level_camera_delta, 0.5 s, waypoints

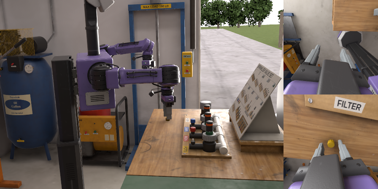R 124 532 1691, 0 100 0, 19 0 -98, 48. L 27 367 1958, 0 100 0, -32 0 -95, 69. Base. Camera 553, -1 23 97, 100 4 0

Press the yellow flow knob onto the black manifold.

R500513499500500500500 L500500500 B500500500
